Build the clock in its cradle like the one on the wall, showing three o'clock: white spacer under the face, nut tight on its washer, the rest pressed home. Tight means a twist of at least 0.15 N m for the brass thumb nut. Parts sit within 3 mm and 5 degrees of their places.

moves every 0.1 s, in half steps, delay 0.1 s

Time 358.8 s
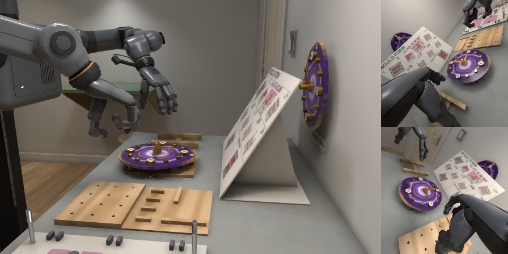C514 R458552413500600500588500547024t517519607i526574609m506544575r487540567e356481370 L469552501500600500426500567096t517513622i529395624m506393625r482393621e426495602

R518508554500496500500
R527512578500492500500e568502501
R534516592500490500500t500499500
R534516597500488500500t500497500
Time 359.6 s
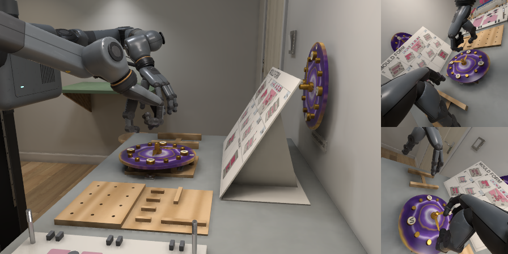C514 R470559447500600500581500559016t517523607i526568608m506544574r487540566e385485373 L468552501500600500426500567096t517513622i529395624m506393625r482393621e426495602

R533530596500486500500t500501501i500501501m500500501r500500501
R529538588501488498500
R526544575501490498500
R518544554501494498500
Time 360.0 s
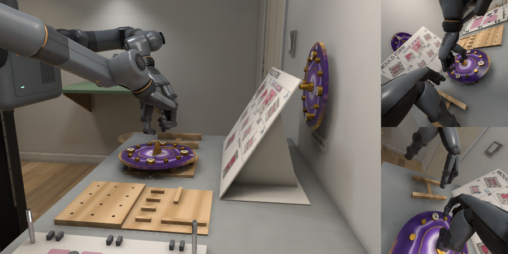C514 R477566467499600499574501567015t517524608i526568609m506544575r487540567e404490383 L469552501500600500426500567096t517513622i529395624m506393625r482393621e426495602

R510540526
R502526507
hold
hold
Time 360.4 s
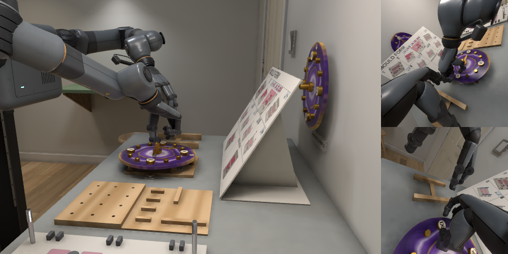C514 R479574473500600500573501568015t517524608i526568609m506544575r487540567e411497388 L469552501500600500426500567096t517513622i529395624m506393625r482393621e426495602

hold
R501508498t500501499i500499500
R500516497t500505499i500495500
R500514497t500505500
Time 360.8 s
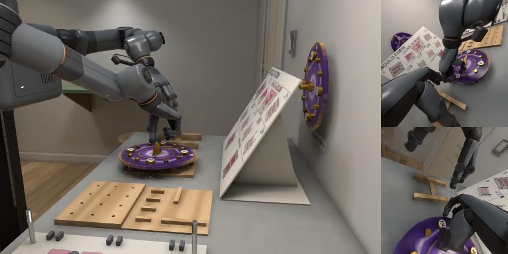C514 R479575473500600500573500568014t517525608i526568609m506544575r487540567e411497387 L469552501500600500426500567096t517513622i529395624m506393625r482393621e426495602

R500506497i500495500
Rt500500501i500495500
R500500500t500496500i500495500
Rt501504498i500494497m500500498r500500498
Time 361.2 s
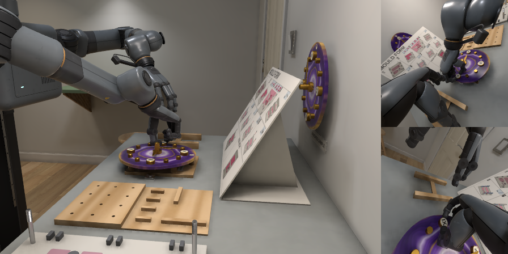C514 R479576472500600500573500568008t517528608i525562609m506544575r487540567e411498387 L468552501500600500426500567096t517513622i529395624m506393625r482393621e426495602

Rt501513494i499489493m500500497r500500497
Rt502517493i499486491m500500497r500500497
Rm500500497r500500497
Rt503518491i499484489m500500497r500500497
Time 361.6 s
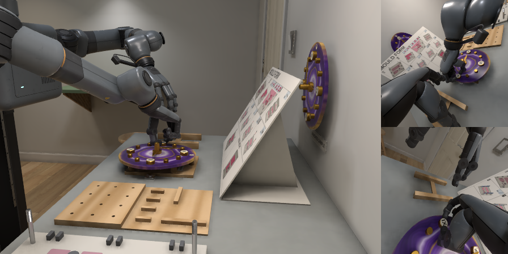C514 R479576472500600500573500568007t517529608i525561609m506544572r487540564e411498387 L468552501500600500426500567096t517513622i529395624m506393625r482393621e426495603

Rm500500497r500500497
Rt503520490i498481488m500500497r500500497
Rm500500497r500500497
hold
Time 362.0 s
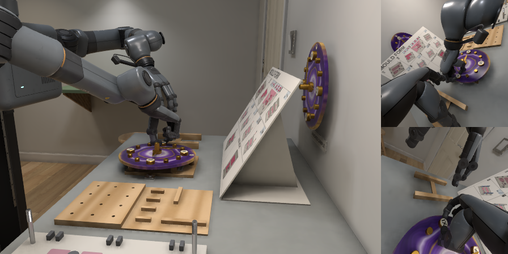C514 R479576472500600500573500568007t517529608i525561609m506544568r487540560e411498387 L468552501500600500426500567096t517513622i529395624m506393625r482393621e426495603

R501500498500510500500m500500497r500501498
R501500498500520500500
R501500498501522498500
R501500498501522498500m500501498r500501499e498510496
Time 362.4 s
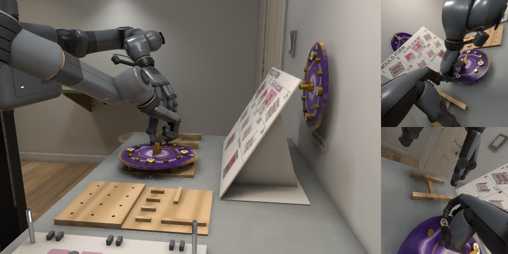C514 R479576472500600500579500561006t515529608i525561609m506544565r487541558e411500387 L468552501500600500426500567096t517513622i529395624m506393625r482393621e426495603

R501500498500514500500
hold
hold
R501500498500514500500
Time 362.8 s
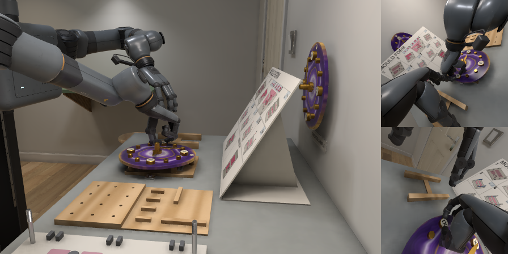C514 R479576472500600500584500554007t515530608i525561609m506545563r487542557e411501387 L468552501500600500426500567096t517513622i529395624m506393625r482393621e426495603

R501500498501526498500
R503500497501518498500
R503500497500506500500t507520490r500501499
hold
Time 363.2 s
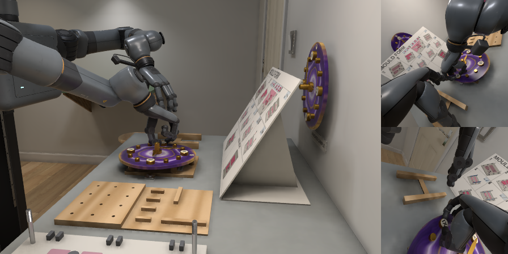C514 R479576472500600500590500544007t514530608i525561609m506545563r487542557e411503387 L468552501500600500426500567096t517513622i529395624m506393625r482393621e426495603

hold
R501500498t503511496i499490495
Rt499500500i500499500r500499501
Rt499499500i500501500
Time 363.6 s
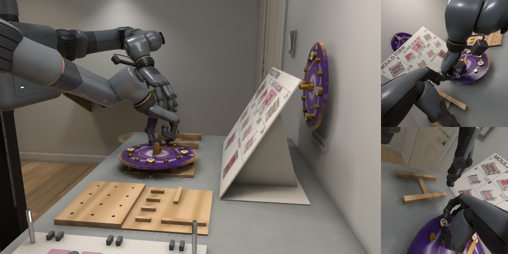C514 R479576472500600500590500544007t515529608i525561610m506545563r486543556e411503387 L468552501500600500426500567096t517513622i529395624m506393625r482393621e426495603

Rt499498500i500502500
Rt500497500i500503500
Rt500497500i500503500
R499500502t501494500i501507499m500499504r500499503
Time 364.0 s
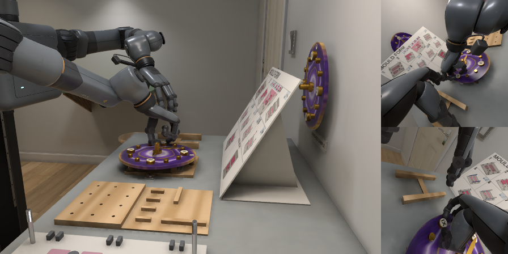C514 R479576472500600500590500544011t514527608i525563610m506545563r487542557e411503387 L469552501500600500426500567096t517513622i529395624m506393625r482393621e426495602

Rt502497500m500498507r500499505
Rm500498507r500498506
Rt502500500m500500506r500499506
Rm500501505
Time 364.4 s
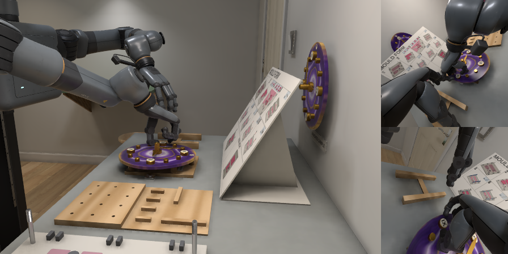C514 R479576472500600500590500544017t516523608i526570609m506543571r487540563e411503387 L469552501500600500426500567096t517513622i529395624m506393625r482393621e426495602

Rr500500503
hold
hold
R500498500
R500496500
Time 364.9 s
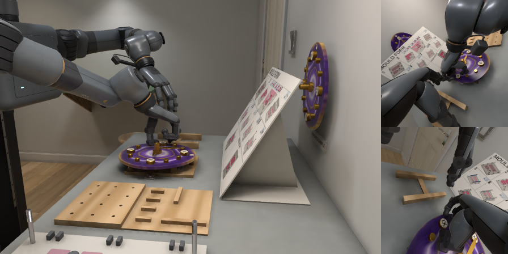C514 R479576472500600500590500544017t517523608i526570609m506544575r487540567e411503387 L469552501500600500426500567096t517513622i529395624m506393625r482393621e426495602

R500488500
R500478500
R500478500
hold
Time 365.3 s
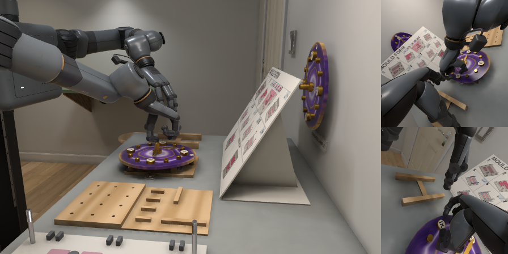C514 R479573472500600500590500544017t517523608i526570609m506544575r487540567e411502387 L469552501500600500426500567096t517513622i529395624m506393625r482393621e426495603

hold
R500500500
hold
R498504499t500502500i500499500
R498514499t501505499i500496499m500500499r500501498
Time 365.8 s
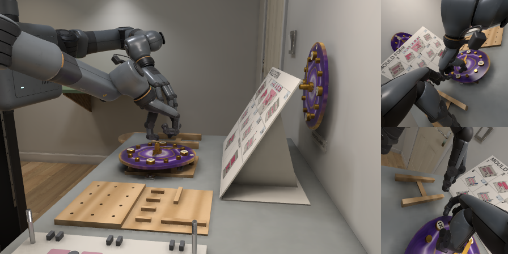C514 R479572472500600500590500544017t517523608i526570609m506544575r487540567e411501387 L469552501500600500426500567096t517513622i529395624m506393625r482393621e426495603

R498520499t500502499i500499499m500499500r500501500
R500516500t501504499i500496499m500500498r500500498
R500510500t500498500i500501501m500500501r500500501
hold
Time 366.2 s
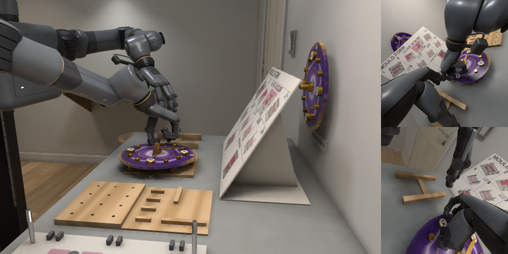C514 R479576472500600500590500544011t518527607i526566608m506544573r487540565e411503387 L469552501500600500426500567096t517513622i529395624m506393625r482393621e426495603

hold
hold
R500502500t500502500i500497500
Rt500504500i500495500
Rt500504500i500495500
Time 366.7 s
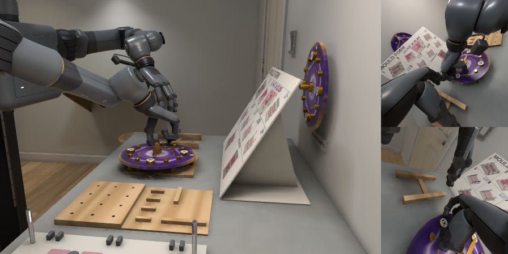C514 R479576472500600500590500544014t518525607i526567609m506544575r487541567e411504387 L469552501500600500426500567096t517513622i529395624m506393625r482393621e426495603

Rt500503500i500495500
Rt500501500i500495500
Rt500498500i500499500
Rt500505498i499494497m500500498r500500499
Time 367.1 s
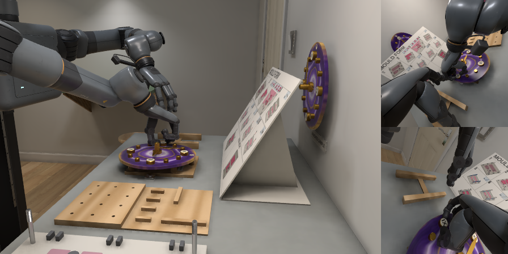C514 R479576472500600500590500544009t517527607i525561610m506544575r487541567e411504387 L469552501500600500426500567096t517513622i529395624m506393625r482393621e426495602

Rt501513494i499488492m500500497r500500497
Rt502518492i499483489m500500497
Rm500500497r500500497
Rt503519492i499481489m500500497r500500497
Rm500500497r500500497
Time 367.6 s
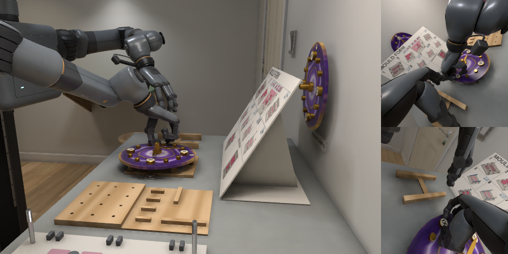C514 R479576472500600500590500544007t517529607i525561609m506544572r487541563e411504387 L469552501500600500426500567096t517513622i529395624m506393625r482393621e426495603

Rm500500497r500500497
Rt504519491i499481488m500500497r500500497
hold
Rm500500497r500501498
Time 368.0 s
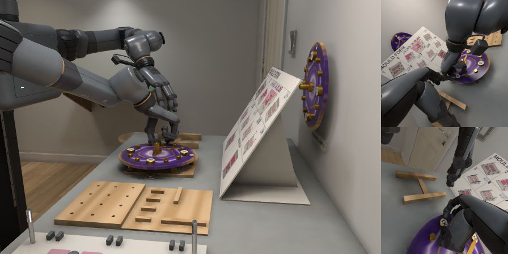C514 R479576472500600500590500544007t517529608i525561610m506544568r487541559e411504387 L469552501500600500426500567096t517513622i529395624m506393625r482393621e426495603

hold
hold
R500502500500496500500m500501498r500501499
R500502500500492500500
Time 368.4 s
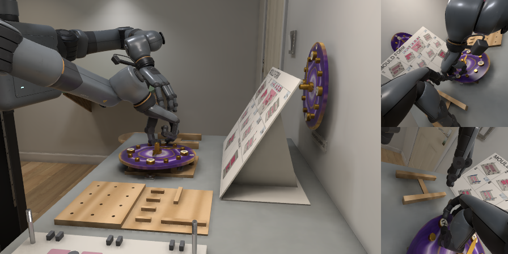C514 R479576472500600500590500544007t517529608i525561610m506544565r487542558e411504387 L468552501500600500426500567096t517513622i529395624m506393625r482393621e426495603

R500502500500492500500
hold
hold
Rt503515493i499485491
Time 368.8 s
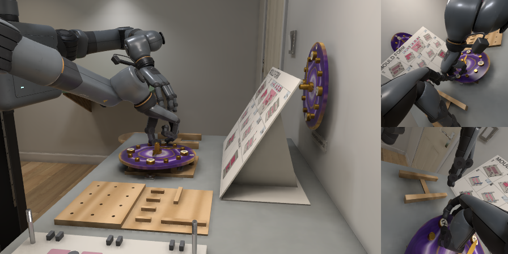C514 R479576472500600500588500548008t517528607i525561610m506545563r486543557e411503387 L468552501500600500426500567096t517513622i529395624m506393625r482393621e426495602

Rt501505498i500495497
Rt500499500i500501500
Rt500498500
Rt500497500i500502500
Rt500497500i500503500
Rt500495500i501508500m500500502r500499501
Rm500499506r500499505
Rt500498500m500500506r500498506
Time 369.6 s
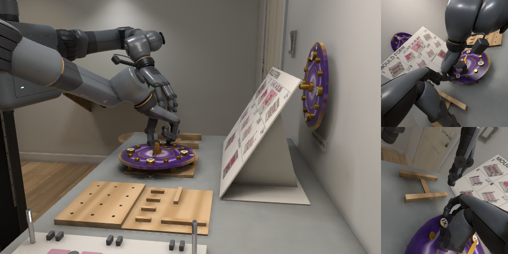C514 R479576472500600500588500548016t517523607i526567610m506545564r487542558e411503387 L469552501500600500426500567096t517513622i529395624m506393625r482393621e426495602

Ri500501499m500500506r500498506
Rm500500505r500499505
Rm500499505
hold
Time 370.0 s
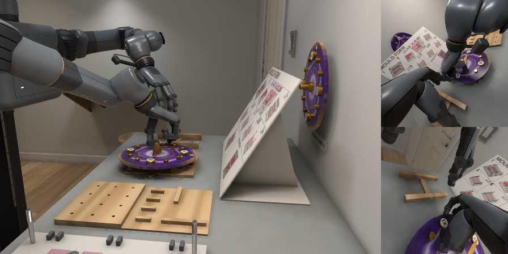C514 R479576472500600500588500548018t517522607i526569609m506544572r487540565e411503387 L469552501500600500426500567096t517513622i529395624m506393625r482393621e426495602

hold
Rr500500501
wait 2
R498496499
R498490499
R500482500
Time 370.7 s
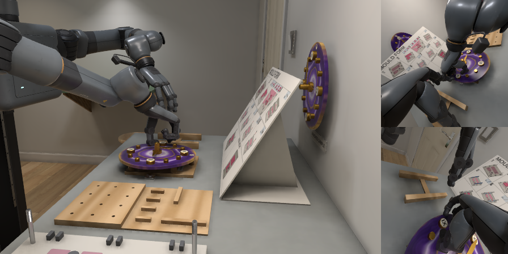C514 R479576472500600500588500548017t517522607i526569609m506544575r487540567e410503387 L469552501500600500426500567096t517513622i529395624m506393625r482393621e426495603

R500478500e500478500
R500486500e500484500
R500494500
hold
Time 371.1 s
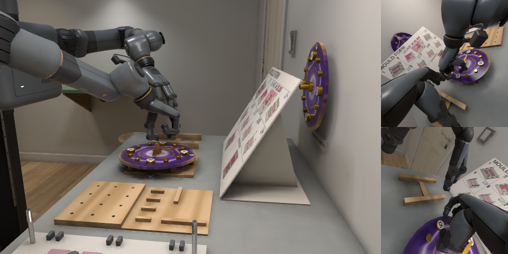C514 R478572472500600500588500548017t517522607i526569609m506544575r487540567e410500387 L468553501500600500426500567096t517513622i529395624m506393625r482393621e426495602

hold
R500488500t500497500i500503500
R498472496t501496500i501505500
R492454481
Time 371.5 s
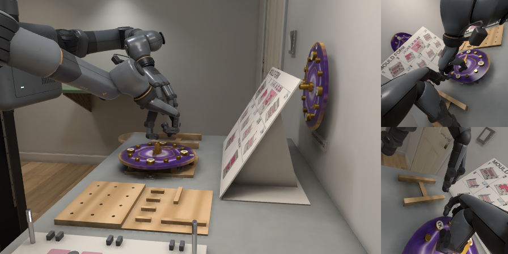C514 R479570472500600500588500548020t517521607i526571609m506544575r487540567e410500386 L469552501500600500426500567096t517513622i529395624m506393625r482393621e426495603

R484446459i500502500
R476448429499502502500
R468456407
R464466396e403456455
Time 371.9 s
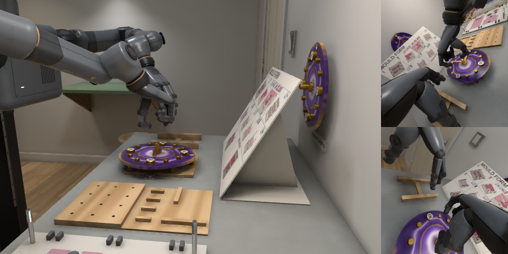C514 R475559460500600500588500547024t518519607i526574609m506544575r487540567e401492380 L469552501500600500426500567096t517513622i529395624m506393625r482393621e426495603

R463472393
R462478392
R462482392
R463486390500500503500
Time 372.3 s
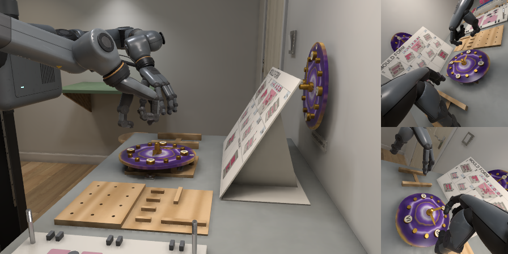C514 R466553437501600500588500547024t518519607i526574609m506544575r487540567e379485372 L469552501500600500426500567096t517513622i529395624m506393625r482393621e426495603

R463490393
R469498411
R477504433
R489504463
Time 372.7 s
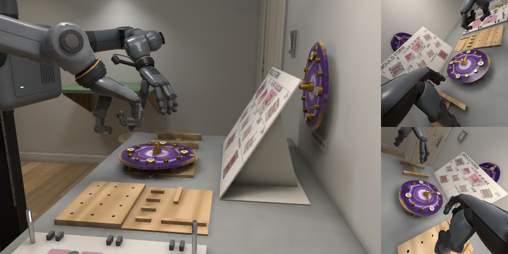C514 R459552416500600500588500547024t518519607i526574609m506544575r487540567e359482370 L468552501500600500426500567096t517513622i529395624m506393625r482393621e426495603

hold
R500500500500502500500
R500500500
R500500500500500500500
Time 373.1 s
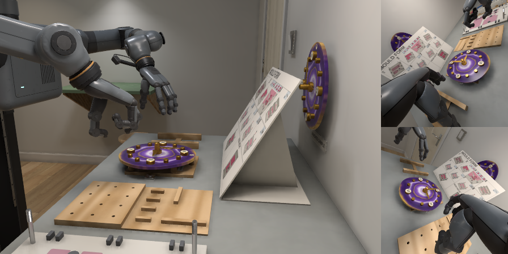C514 R458552413500600500589500546024t518519607i526574609m506544575r487540567e356481370 L469552501500600500426500567096t517513622i529395624m506393625r482393621e426495603

R500500500
hold
hold
hold
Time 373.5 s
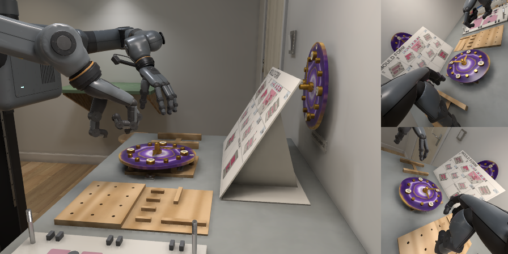C514 R458552413500600500588500547024t518519607i526574609m506544575r487540567e356481370 L469552501500600500426500567096t517513622i529395624m506393625r482393621e426495603

hold
hold
hold
hold
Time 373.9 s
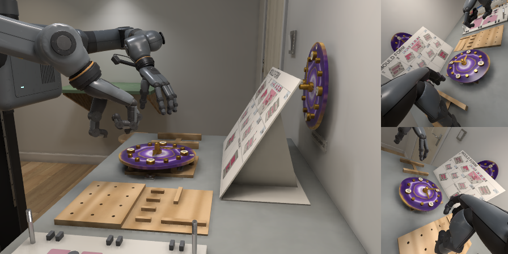C514 R458552413500600500588500547024t518519607i526574609m506544575r487540567e356481370 L469552501500600500426500567096t517513622i529395624m506393625r482393621e426495603

done
